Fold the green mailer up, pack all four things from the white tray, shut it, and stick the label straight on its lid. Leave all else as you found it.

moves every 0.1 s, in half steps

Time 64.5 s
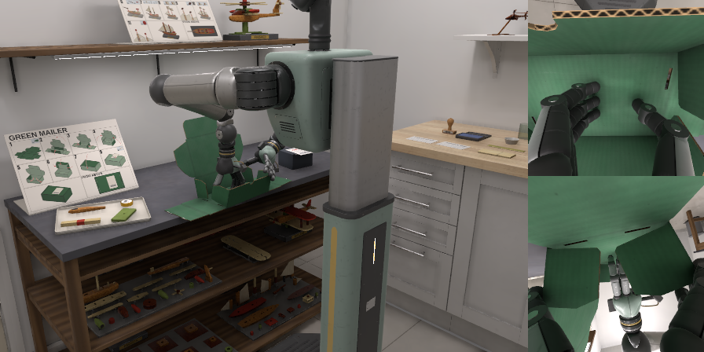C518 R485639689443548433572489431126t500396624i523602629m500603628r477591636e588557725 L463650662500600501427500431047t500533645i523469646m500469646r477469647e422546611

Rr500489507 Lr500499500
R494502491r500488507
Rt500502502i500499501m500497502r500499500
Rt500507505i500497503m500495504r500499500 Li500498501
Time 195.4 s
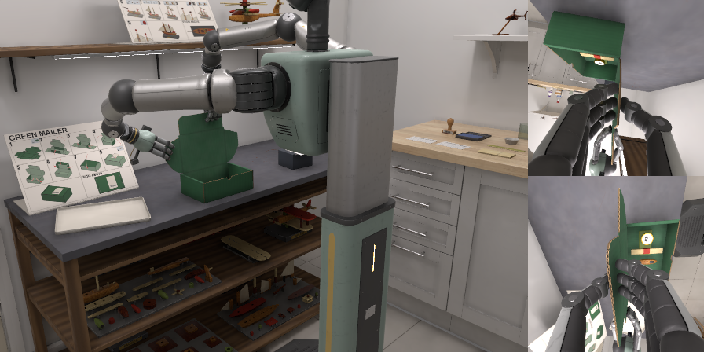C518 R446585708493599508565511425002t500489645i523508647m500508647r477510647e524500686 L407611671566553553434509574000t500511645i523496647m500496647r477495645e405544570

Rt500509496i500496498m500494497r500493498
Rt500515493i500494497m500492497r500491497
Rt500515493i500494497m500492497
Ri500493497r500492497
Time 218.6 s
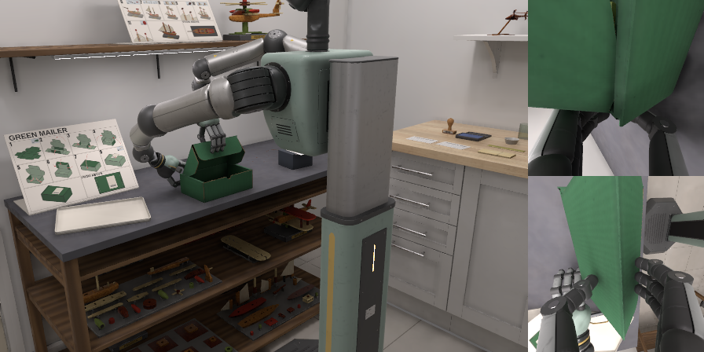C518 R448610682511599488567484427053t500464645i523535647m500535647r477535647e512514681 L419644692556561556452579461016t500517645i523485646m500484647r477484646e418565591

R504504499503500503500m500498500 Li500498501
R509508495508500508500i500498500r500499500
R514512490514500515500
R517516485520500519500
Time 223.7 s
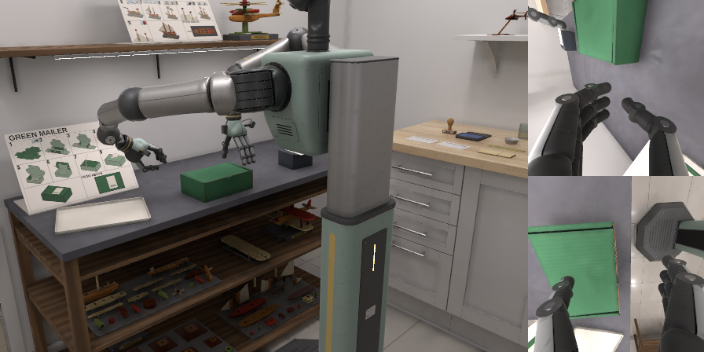C518 R472619678503600496568495427126t500427645i523574647m500574646r477573646e533513699 L396622673555561556452579461016t500517645i523484647m500484647r477484646e408551578

hold
hold
hold
R506498498 L505496496
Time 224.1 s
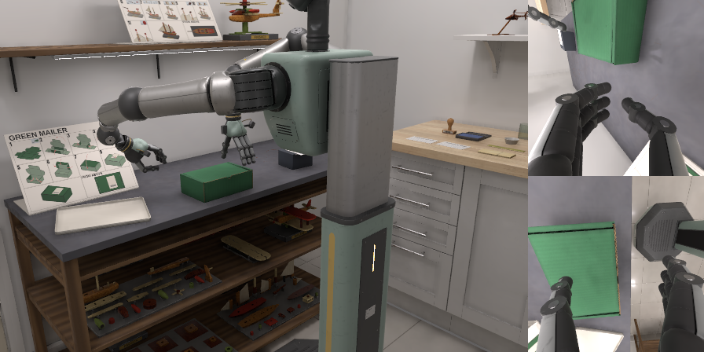C518 R472619678504600496568495427126t500424645i523574647m500574647r477574646e533513699 L396622673556561556452579461016t500517645i523484647m500484647r477484646e408551578

R506498500
L506498498
hold
R504498499
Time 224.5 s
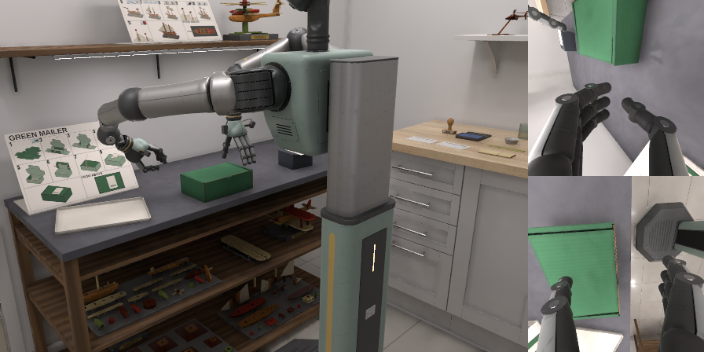C518 R472619678504600496568495427126t500424645i523574647m500574647r477574646e533513700 L396622673556561556452579461016t500517645i523484647m500484647r477484646e408551578

hold
Ri500501500r500501500
Ri500508496r500508497
Ri500514493r500514493
Ri500522487r500517491
Ri500517490r500518489
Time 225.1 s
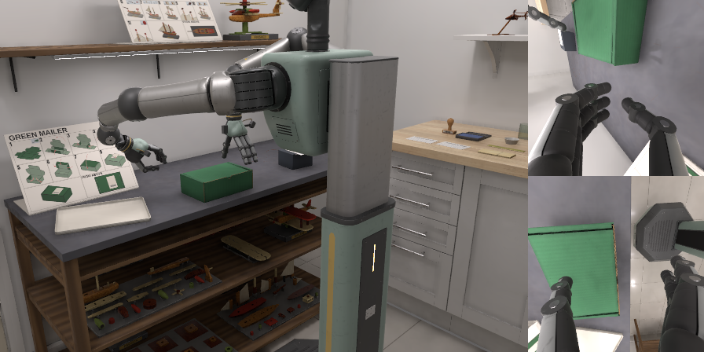C518 R472619678504600496568495427126t500424645i523586641m500574647r477586641e533513700 L396622673556561556452579461016t500517645i523484647m500484647r477484646e408551578

Ri500513491r500516489
Ri500509493r500511491
hold
Rr500503497
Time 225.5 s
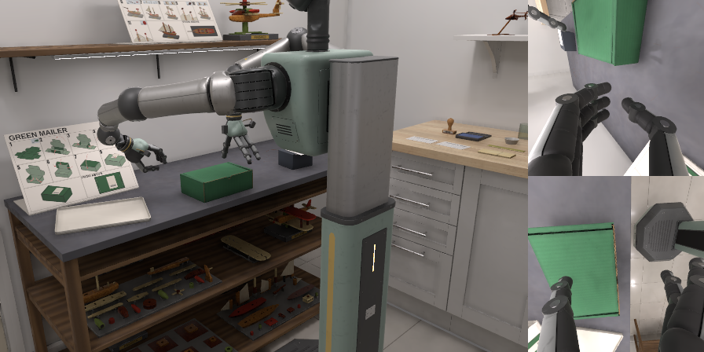C518 R472619678504600496568495427126t500424645i523601631m500574647r477601631e533513700 L396622673556561556452579461016t500517645i523484647m500484647r477484646e408551578

R521490507500518508500t500503500i500502498m500497500 L509494502495500505500t500503500i500497500m500498500r500498501
R558476524501556520500t500507500m500493500 L521488507484500519500t500506500i500494500m500494500r500494501
R587464538500582531500t500509500m500490500e652500564 L530482512475500530500t500510500i500490500m500491500r500491500
R599464544499588535500t500510500m500490500e666504552 L535480513472498533500t500512500i500489500m500489500r500489500
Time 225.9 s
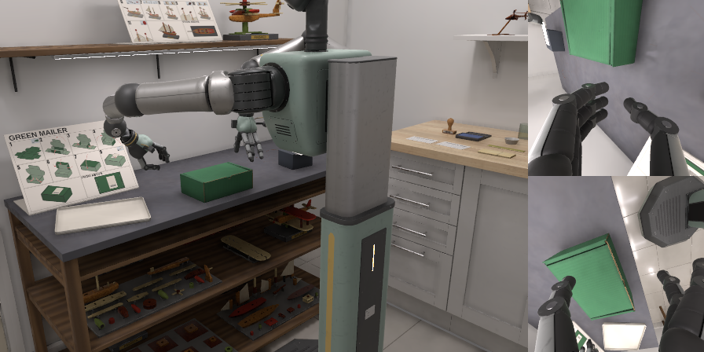C518 R482615683489599498537503407119t500430646i523602629m500567647r477602629e553513709 L398621674547573549443568453025t500522645i523479647m500479647r477479647e408546577

R595468543499584534500t500509499m500490499 L532482512472498533500t500512500i500488500m500488500r500488500
R586472543498582532500t500508499m500489499 L525486510474500532500t500513500i500488500m500488500r500487500
R583476546495578528500t500506499m500489500 L524488510474500532500t500513500i500488500m500488500r500487500
R582480548493576527500t500506499m500489500 L526486512472500535500t500513500i500488500m500488500r500488500
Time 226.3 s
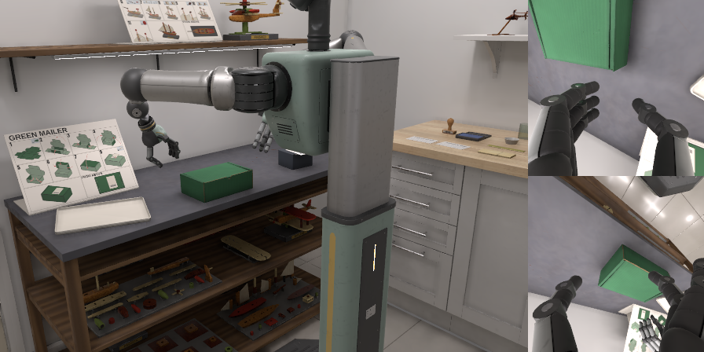C518 R501609693468594511474502403097t500440645i523602629m500554646r477602629e588517714 L404619677527591532430541441052t500535645i523466647m500466647r477465647e410537585

R580486551492572523500t500507500m500489501e621530481 L528484511472500535500t500513500i500488500m500487500r500488500
R581490555489570520500t500508500m500488500e615532473 L528484513474498532500t500513500i500488500m500487500r500488500
R578494558484566519500t500509500m500488500e608542464 L523488508478498525500t500513499i500488499m500488499r500488499
R572498559482564519500t500509500m500488500e604548457 L511494503489500513500t500513499i500487499m500488499r500488499
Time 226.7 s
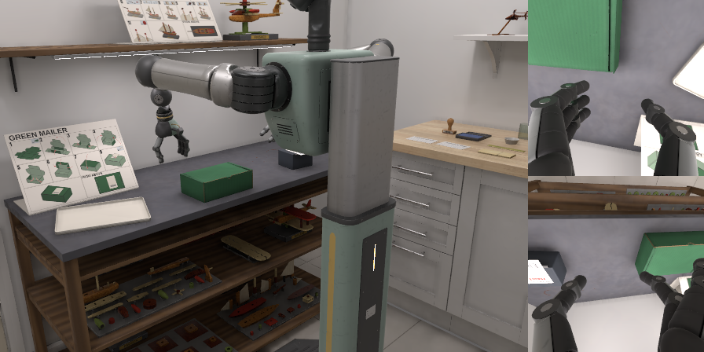C518 R518606705461590522430487430076t500447645i523602629m500541647r477602629e615525707 L409616680505599513425512435080t500549646i523452647m500451647r477452647e418530599

R571502562477562523500t500509500m500489500e607558444 L501498498t500514500i500487500m500488500r500488500e510492514
R571504562474560528500t500509500m500488500 L496498495500500500500t500513500i500487500m500488500r500488500
R571506564472560533500t500509500m500488500 L501496496t500513500i500488500m500488500r500488500
R572510565469560539500t500509500m500493500 Lt500512500i500489500m500489500r500488500
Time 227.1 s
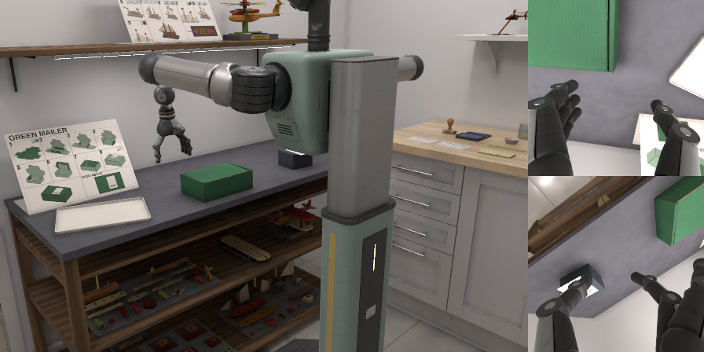C518 R534608720454585524412460475054t500457645i523602629m500528647r477602629e640540691 L409616679503599512424510435109t500564645i523437647m500437647r477437647e419528600

R568512568469560548500t500510500m500495500 Lt500509501i500490500r500493501
R569516570469562554500t500511500m500496500e563568396 Lt500505501i500493500m500493500r500493500
R565520571468562558500t500512500e546568402 L499500496t500505500
R563524572467562563500t500512500e529564415
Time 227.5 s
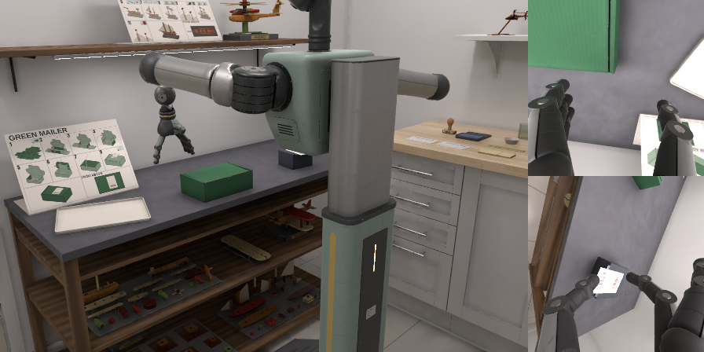C518 R548611736435570531435428526037t500468645i523602629m500522647r477602629e655555669 L410616680503599512424510435126t500573646i523426647m500427647r477427647e419528600

R551524559473552553500t500502499i500500501m500495499e514554438 Lt500503499
R524512527488526526500t500505498i500498502m500490497r500497503
Rt500502500i500500501m500501500r500501500
R499496496t500502500m500501500
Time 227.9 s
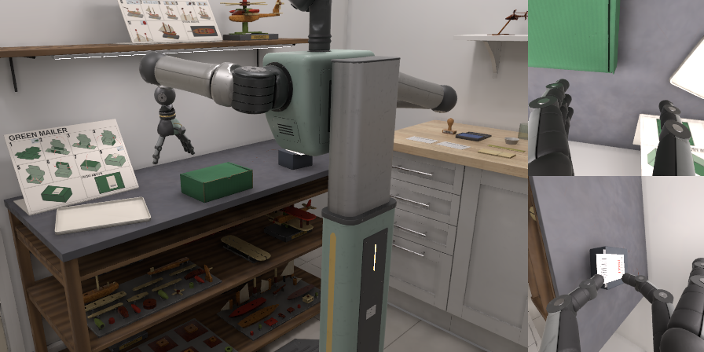C518 R555614744428557539463421548024t500474644i523602630m500516645r477602630e657562660 L409616680503599512424510435126t500575645i523426647m500426647r477426647e419528600

Rt500506499i500497502m500496498r500498501
Rt500501501i500500499m500503501r500500499
Rt500500501i500502498m500501500
R497498497500500500500t500501501i500504496m500505502 L497500497
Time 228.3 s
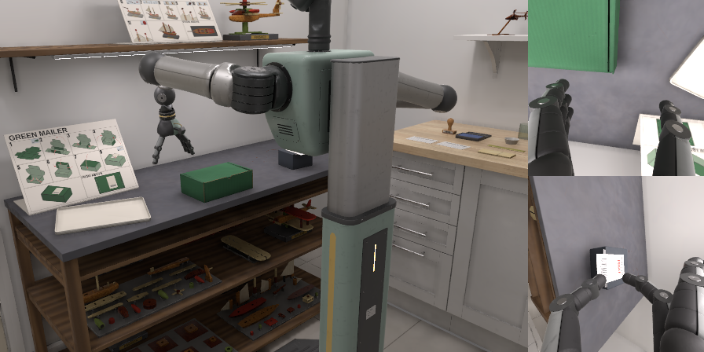C518 R555614744428558539463421548025t500476645i523598633m500518646r477598633e657562660 L409616680503599512424510435126t500575645i523426647m500426647r477426647e419528600

Rm500503501r500504496
R497496497i500504496
Ri500504496
Ri500504496
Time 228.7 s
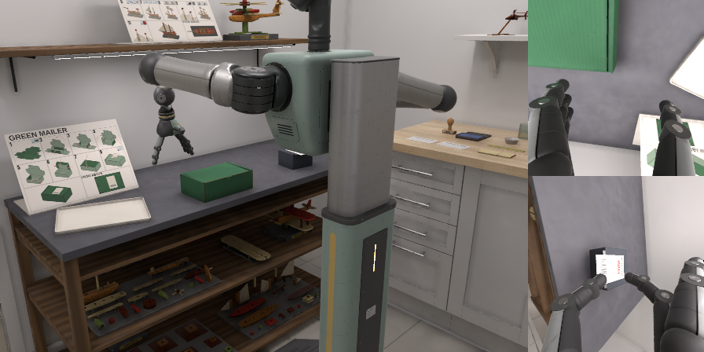C518 R554614744428558539463421548026t500477645i523598633m500521647r477598633e657562660 L409616679503599512424510435126t500575645i523426647m500426647r477426647e419529600

Rr500504496
Re501480510
Re504460515
Ri500504496r500507494e503454520
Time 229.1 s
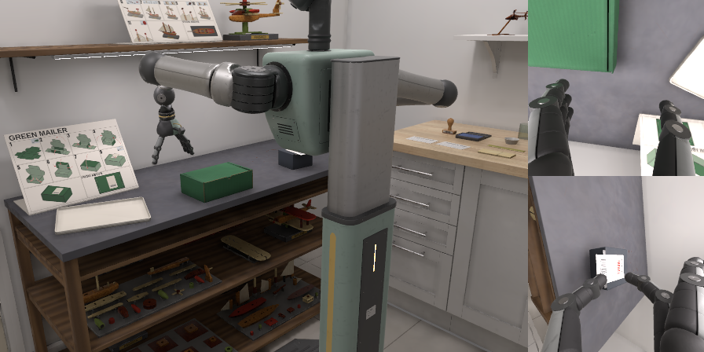C518 R555614744428558539463421548026t500477645i523598633m500521647r477598633e657558661 L409616679503599512424510435126t500575645i523426647m500426647r477426647e419528600

Re501454520
R497498497r500504496e501456518
Re496460522
Ri500504496e496464518
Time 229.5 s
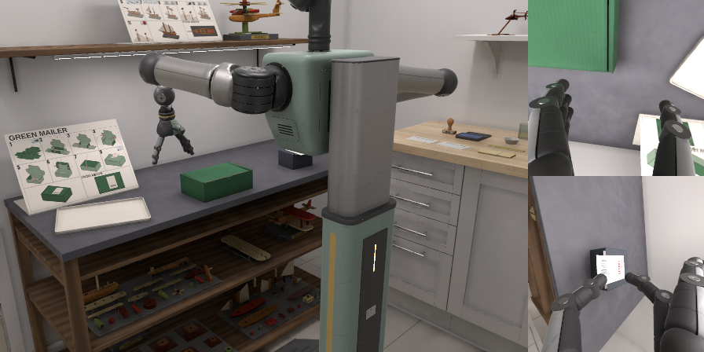C518 R554614744428558539462421548026t500477645i523598633m500521647r477600632e658549665 L409616680503599512424510435126t500575645i523426647m500426647r477426647e419529600

Rr500503497e495466518
Rr500504496e495466518
Rr500504496e493464521
R499498496r500504496e495470518
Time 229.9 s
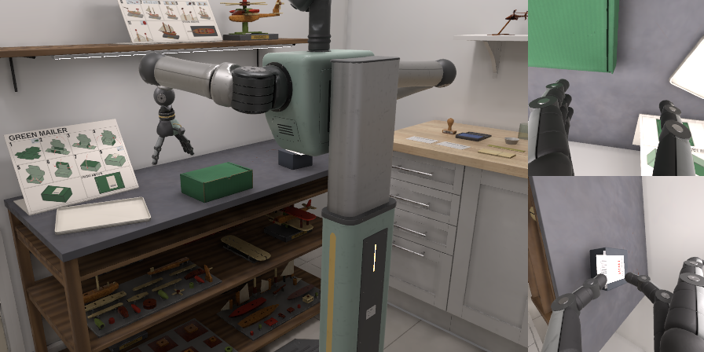C518 R554614744428558539462421548026t500477645i523597634m500521647r477599632e657541668 L409616680503599512424510435126t500575645i523426647m500426647r477426647e419529600

Ri500504496r500504496e494472514
Rr500504496e490474515
Re488476518
R499500496e492476515
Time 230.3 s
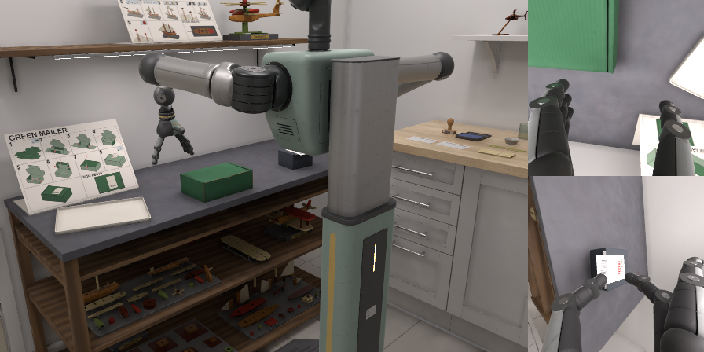C518 R554614744428558539462421548026t500477645i523597634m500521647r477599633e655535670 L409616679503599512424510435126t500575645i523426647m500426647r477426647e419529600

Ri500504497e492474515
Rr500504496e490478515
Re486478518
Ri500504496e488480516
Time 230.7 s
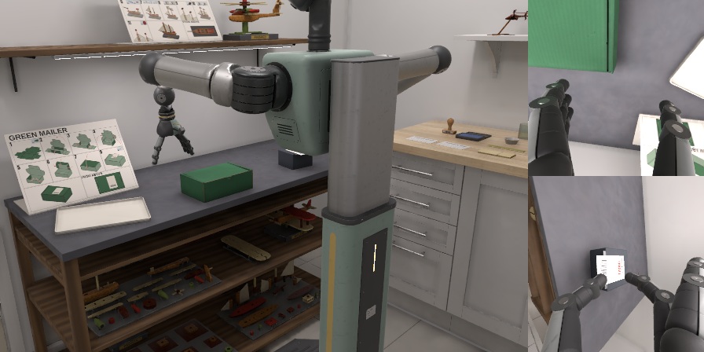C518 R554614744429558539462421548026t500477645i523599632m500521647r477598633e653529673 L409616679503599512424510435126t500575645i523426647m500426647r477426647e419529600

Re488480516
Ri500504497r500504496e488478516
Re486480516
Re486482516
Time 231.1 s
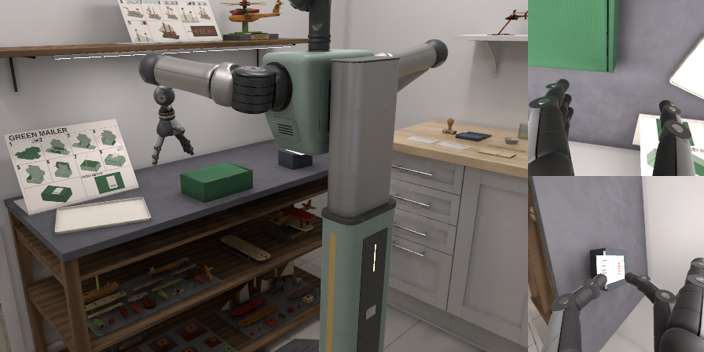C518 R554614744429558539462421548026t500477645i523602630m500521647r477598633e651524676 L409616679503599512424510435126t500575645i523426647m500426647r477426647e419529600

Re487484514
R501498498501500502500r500504496e487482514
R501498496e484482517
Re482480517
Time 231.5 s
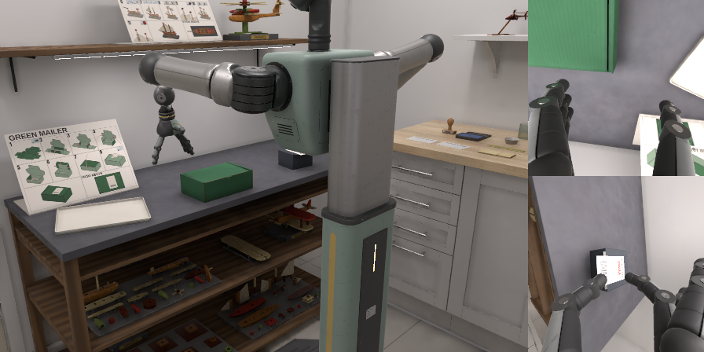C518 R554614744428557539463421548026t500477645i523603629m500521647r477598633e648520679 L409616680503599512424510435126t500575645i523426647m500426647r477426647e419528600

Rr500507494e482482517
Re480482518
R500510494505500505500r500504496
R502536485516500512500e492538525
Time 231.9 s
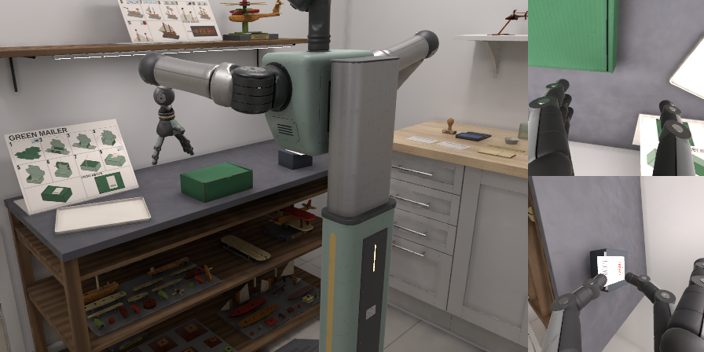C518 R554616743427554541465418545026t500477645i523603629m500521647r477602630e644517682 L409616679503599512424510435126t500575645i523426647m500426647r477426647e419529600

R503548481523500516500e493564529
R504552482525500516500r500503497
R501546489525500516500r500504496
R500542492523500515500r500504496
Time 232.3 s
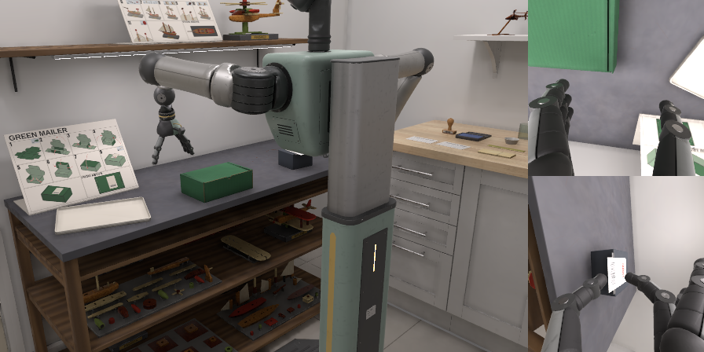C518 R555627741421537549475408529026t500477645i523603629m500521647r477599632e643532687 L409616680503599512424510435126t500575645i523426647m500426647r477426647e419529600

R496540499520502513500r500504496
R490540509520502513500r500504496
R486534516518500512500r500504496
R483520521510500508500
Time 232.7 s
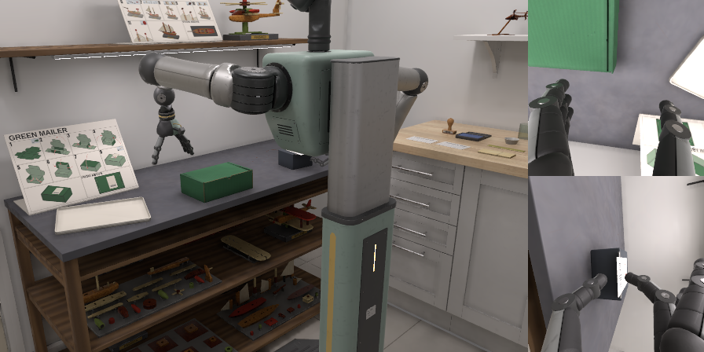C518 R552635744418523553484403517026t500477645i523603629m500521647r477599633e640550690 L409616680503599512424510435126t500575645i523426647m500426647r477426647e419529600

R481508522
R483500521
R483498521r500504496
R483498521
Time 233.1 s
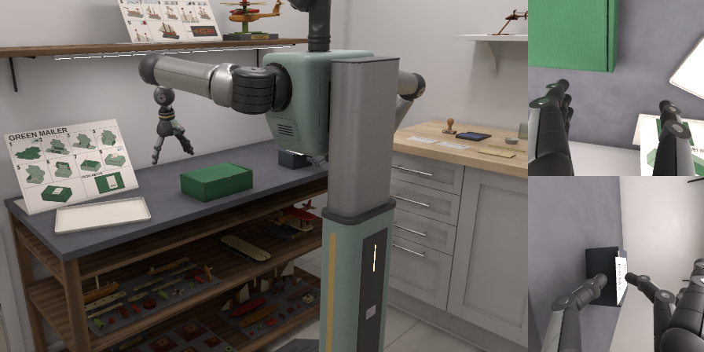C518 R548636749418522553484403516026t500477645i523603629m500521647r477598633e639555691 L409616679503599512424510435126t500575645i523426647m500426647r477426647e419529600

R488498518
hold
R499496498r500504496
Rt500502500m500498500
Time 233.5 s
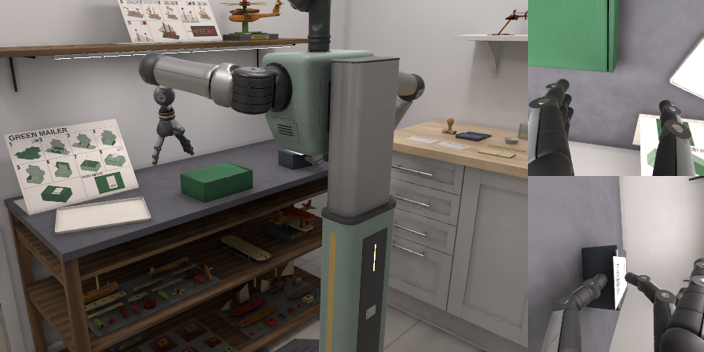C518 R547636751418522553484403516026t500477645i523603629m500521647r477598633e638555691 L409616680503599512424510435126t500575645i523426647m500426647r477426647e419529600

Rt500505500m500495500
R499498498t500505500
Rt500505500m500495500
Rt500505500m500495500
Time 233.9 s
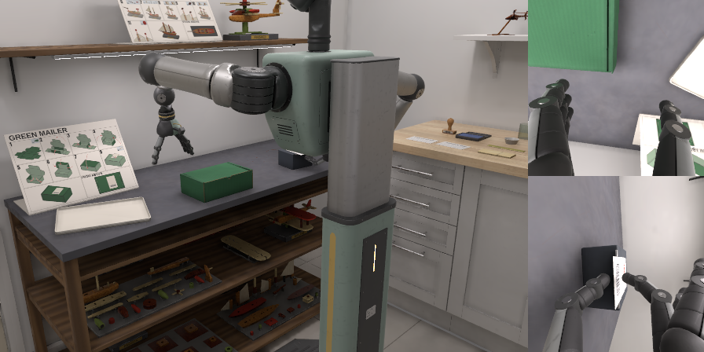C518 R547636751418522553484403516016t500482645i523603629m500516647r477598633e638555691 L409616680503599512424510435126t500575645i523426647m500426647r477426647e419529600

Rt500505500m500495500
Rt500505500m500495500
Rt500505500m500495500
Rt500505500m500495500
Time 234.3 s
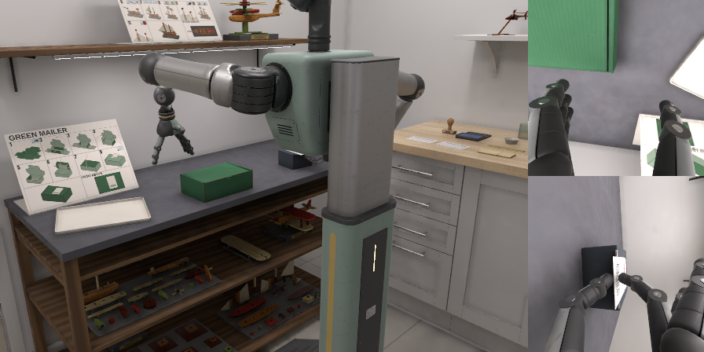C518 R547636751418522553484403516005t500488645i523603629m500510647r477598633e638555691 L409616680503599512424510435126t500575645i523426647m500426647r477426647e419529600

Rt500505500m500494500
Rt500505500m500494500
Rt500502499i500499501m500497499
Rt500504498i500497503m500493496r500503497
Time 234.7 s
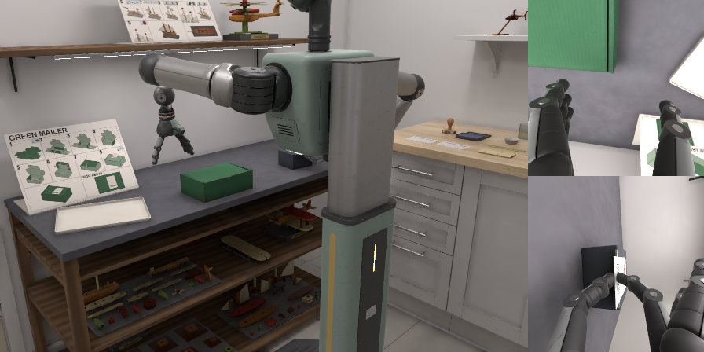C518 R547636751418522553484403516000t500490645i523603629m500507647r477598633e638555691 L409616679503599512424510435126t500575645i523426647m500426647r477426647e419529600

Rt500508496i500494505m500488493r500500499
Rt500509496i500494505m500486493r500497503
Ri500494505r500495503
R501494498i500494505r500496503
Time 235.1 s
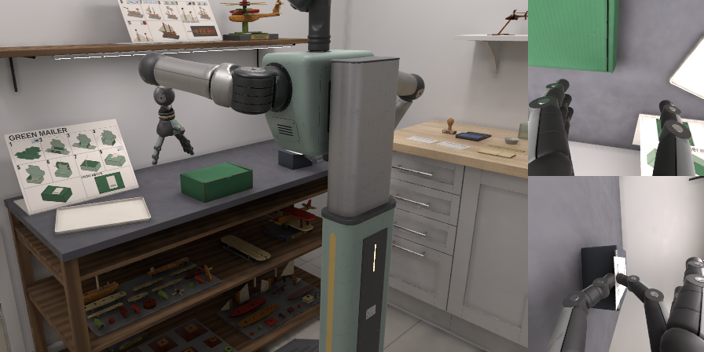C518 R547636751418522553484403516000t500492645i523597634m500506646r477593637e638555691 L409616680503599512424510435126t500575645i523426647m500426647r477426647e419529600

R500488500498500499500i500494505r500495503
R498482501497500497500i500493505r500493504
R497476503495500495500r500495503
R497468503492500494500r500494503
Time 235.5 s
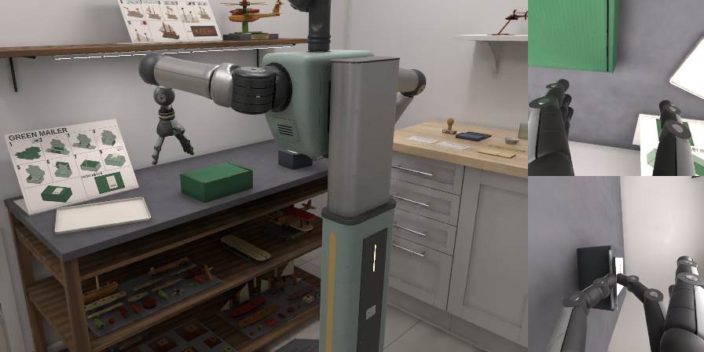C518 R547632752419526552482404520000t500492644i523589640m500506646r477587641e639551691 L409616680503599512424510435126t500575645i523426647m500426647r477426647e419529600

R495460505490500494500i500497502r500494503
R497456505490500492500i500497502
R498454501489500491500r500495503
R498450499487500491500i500499500r500495502
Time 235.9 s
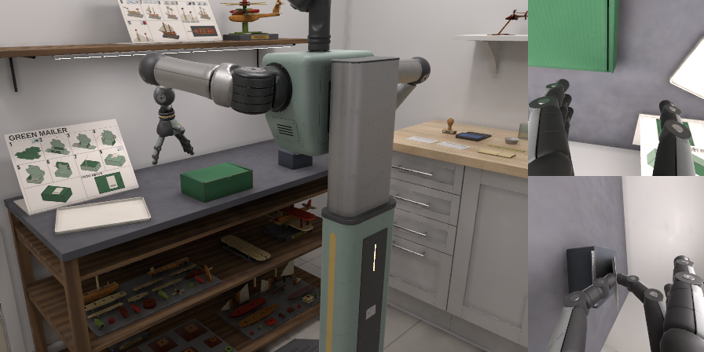C518 R546623753421535550476407528000t500492644i523586642m500506646r477581644e642540690 L409616680503599512424510435126t500575645i523426647m500426647r477426647e419529600

R499450496485498492500
R504446491487498491500
R508446485489500491500i500497502
R511454480490500494500i500495503
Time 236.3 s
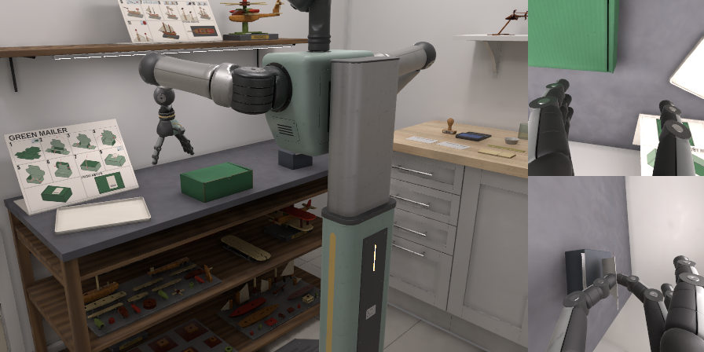C518 R547612751423545546470412536000t500492644i523585642m500506646r477577645e644526686 L409616680503599512424510435126t500575645i523426647m500426647r477426647e419529600

R506464476493500496500
R483478469i500498501
R456488460
R429492445
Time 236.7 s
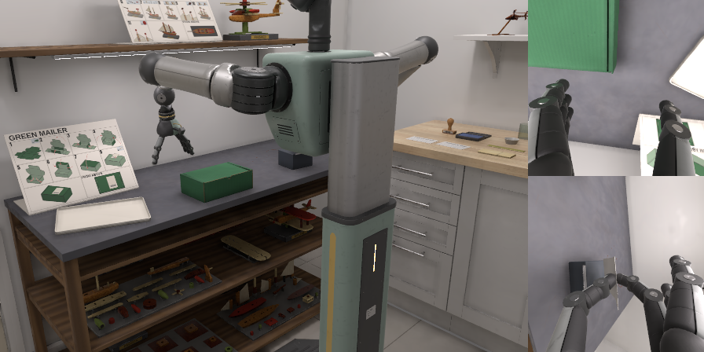C518 R542608744424547545469413539000t500492644i523582644m500506646r477577645e645522684 L409616679503599512424510435126t500575645i523426647m500426647r477426647e419529600

R410492429
R394492417
R389494412
R387496411
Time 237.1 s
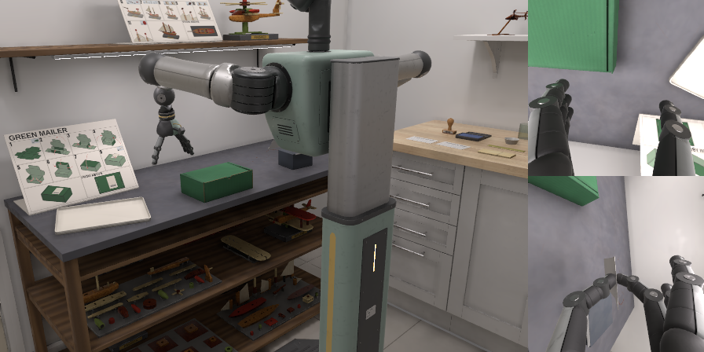C518 R518608726424547545469413538000t500492644i523582644m500506646r477577645e642534689 L409616679503599512424510435126t500575645i523426647m500426647r477426647e419529600

R390496416
R394496421500498500500
R394498423500496500500e424622533
R388502425500494500500e402622529
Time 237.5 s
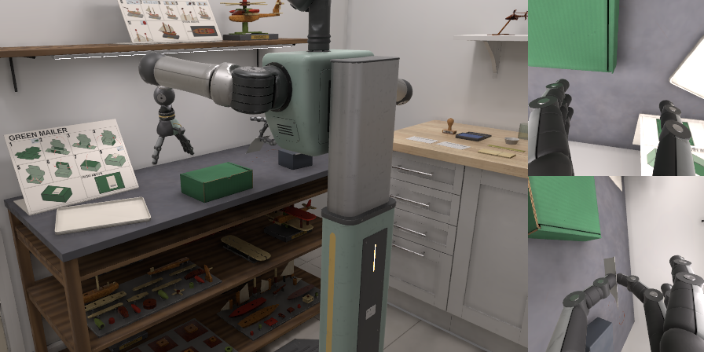C518 R494608709423547544468413538000t500492644i523582644m500506646r477577645e629561697 L409616680503599512424510435126t500575645i523426647m500426647r477426647e419529600

R379502421500492500500e382622522
R377504422500490500500e373610512
R382506424500490500500e374590501
R399508434500490500500e388568493
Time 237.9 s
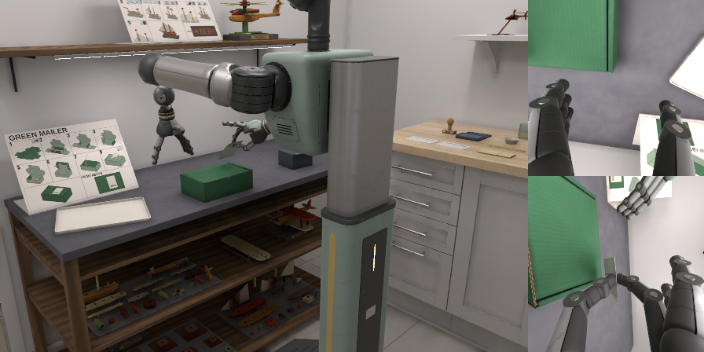C518 R468609693420547538466413535000t500492644i523582644m500506646r477577645e603585699 L409616680503599512424510435126t500575645i523426647m500426647r477426647e419528600

R417510446500490500500e411548491
R446512463500492500500
R473514478
R491522490
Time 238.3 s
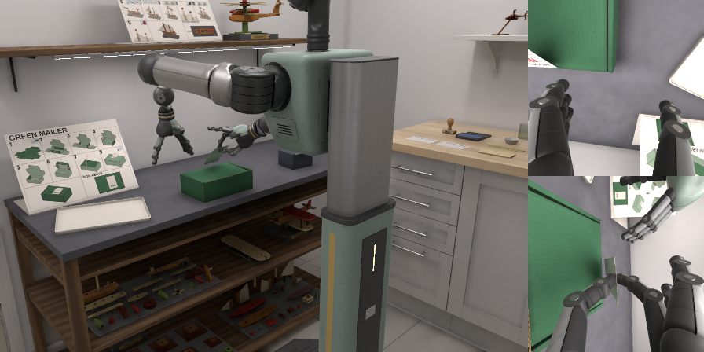C518 R457612686419547535464413534000t500492644i523582644m500506646r477577645e589592698 L409616679503599512424510435126t500575645i523426647m500426647r477426647e419528600

R502528493
R508530492
R511530489i500499500m500488495
R513530486
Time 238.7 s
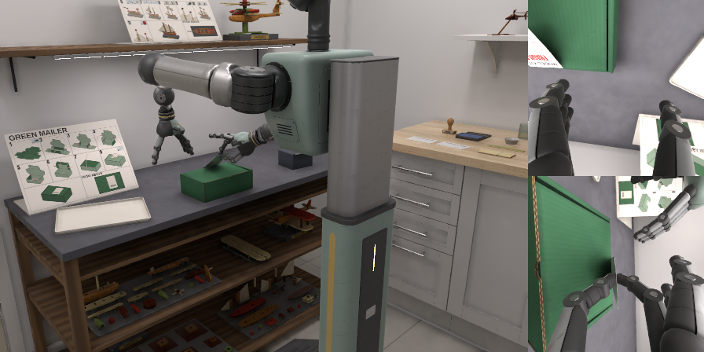C518 R459619685419547535464413534000t500492644i523581644m500506646r477577645e590594696 L409616679503599512424510435126t500575645i523426647m500426647r477426647e419528600

R514526484
R514522484t500508496i500497501
R511518487500500500500
R509518487498500499500
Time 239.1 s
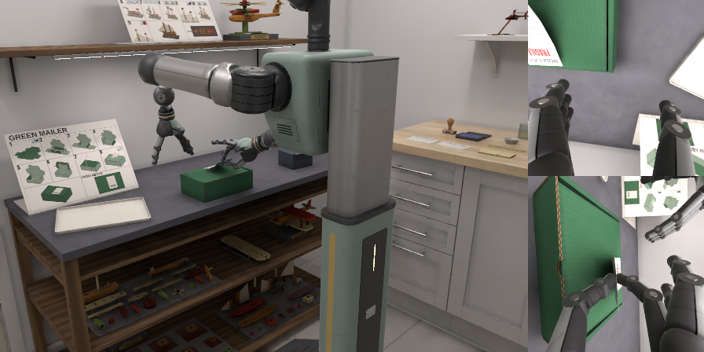C518 R461624682419548534464413534000t500493644i523579645m500506646r477577645e592596694 L409616679503599512424510435126t500575645i523426647m500426647r477426647e419528600

R509514487
R506506492
hold
hold
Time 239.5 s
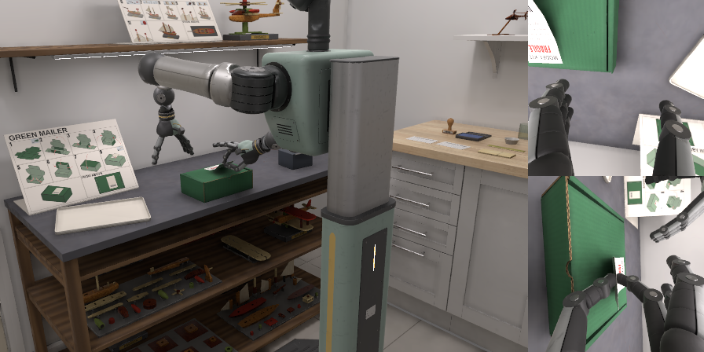C518 R462626681419548534463414535000t500493644i523579645m500506646r477577645e592597693 L409616679503599512424510435126t500575645i523426647m500426647r477426647e419528600

hold
hold
R501500496 L544512501504500493500
R501500496500502500500 L584528504506498486500
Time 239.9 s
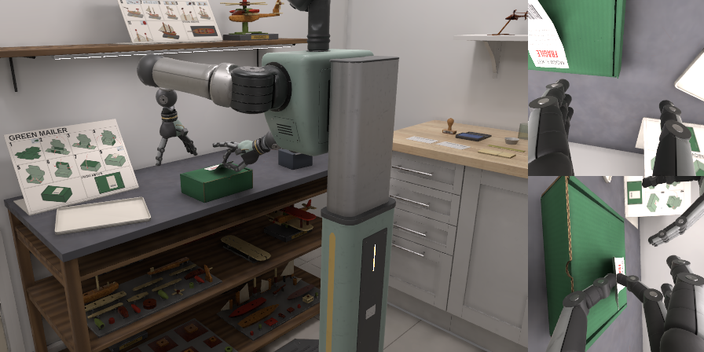C518 R462626681419548534463414535000t500493644i523579645m500506646r477577645e592597693 L415618680507599514425514436126t500576645i523426647m500426647r477426647e418529599

R500500494500504500500 L594536503508498483500
L584532504508498483500
R499500496499502498500 L571532501506500486500
R499500496 L558530499506500490500
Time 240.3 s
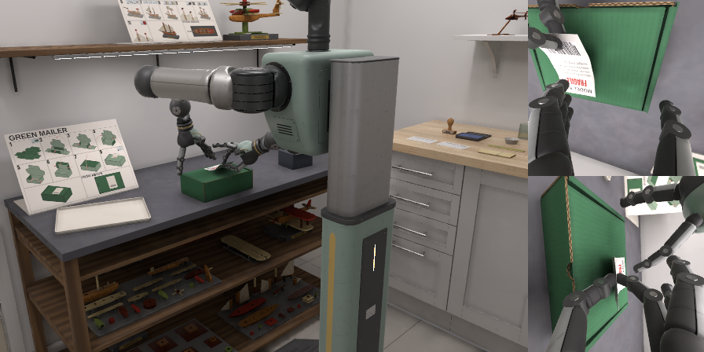C518 R462626681420549536464414536000t500493644i523579645m500506646r477577645e591598692 L432626681517597519428525436126t500576645i523426647m500426647r477426647e416537596

R501498496500502500500 L539528498502500493500
R501498498 L520528497501500496500
L511530495
L507528494t500498501
